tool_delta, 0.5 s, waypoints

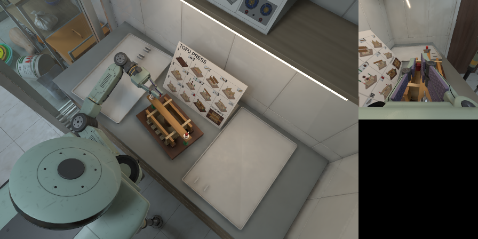R -96 995 560, 73 15 -66, -67 5 -74, 12. Base. Camera 1212, 1 92 39, 100 -1 0

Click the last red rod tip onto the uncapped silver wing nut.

R469513450514516492495 B500500500
